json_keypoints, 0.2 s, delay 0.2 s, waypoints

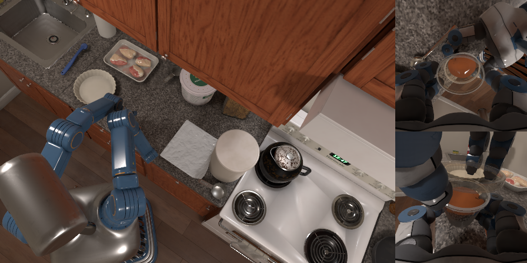R 481 -175 81, 85 48 -19, 50 -86 7, 46, tips 0 -34 115, 15 36 117, -16 32 117. L 490 -170 141, -1 -7 -100, -100 6 0, 63, tips 0 44 115, 16 -42 117, -16 -42 117. Camera -145 -278 1534, 34 -18 -92, -20 -97 11
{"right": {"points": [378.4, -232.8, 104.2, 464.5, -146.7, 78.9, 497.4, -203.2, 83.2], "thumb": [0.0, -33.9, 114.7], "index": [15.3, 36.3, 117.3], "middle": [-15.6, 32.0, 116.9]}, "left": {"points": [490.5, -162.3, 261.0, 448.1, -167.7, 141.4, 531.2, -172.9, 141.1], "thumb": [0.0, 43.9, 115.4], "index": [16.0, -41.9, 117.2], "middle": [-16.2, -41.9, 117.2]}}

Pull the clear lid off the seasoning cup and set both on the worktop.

{"right": {"points": [379.0, -232.9, 103.9, 468.9, -153.1, 79.1, 494.3, -196.8, 82.4], "thumb": [0.0, -13.7, 106.3], "index": [14.9, 16.1, 110.9], "middle": [-15.5, 15.9, 111.4]}, "left": {"points": [490.3, -163.1, 263.4, 455.5, -167.5, 143.6, 523.9, -171.7, 143.5], "thumb": [0.0, 22.9, 109.8], "index": [12.6, -23.9, 113.2], "middle": [-12.8, -23.9, 113.2]}}
